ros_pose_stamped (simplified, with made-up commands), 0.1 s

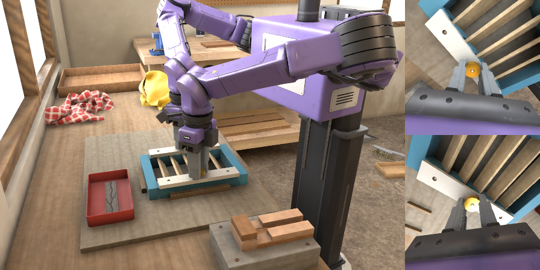R 446 -21 871, 0 0 -100, 85 53 0, 27. L 479 132 872, 0 0 -100, -85 -53 0, 27. Base. Camera 813 788 1309, -42 -80 -42, -88 47 -1
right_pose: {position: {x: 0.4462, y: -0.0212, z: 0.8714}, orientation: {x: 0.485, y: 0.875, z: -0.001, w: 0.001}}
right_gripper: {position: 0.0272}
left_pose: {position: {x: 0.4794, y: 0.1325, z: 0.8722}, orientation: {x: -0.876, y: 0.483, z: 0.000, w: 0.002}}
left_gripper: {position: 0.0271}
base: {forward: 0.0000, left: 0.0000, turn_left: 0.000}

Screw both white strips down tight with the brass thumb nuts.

right_pose: {position: {x: 0.4449, y: -0.0201, z: 0.8717}, orientation: {x: 0.439, y: 0.898, z: -0.001, w: 0.001}}
right_gripper: {position: 0.0201}
left_pose: {position: {x: 0.4777, y: 0.1332, z: 0.8721}, orientation: {x: -0.899, y: 0.437, z: 0.000, w: 0.002}}
left_gripper: {position: 0.0201}
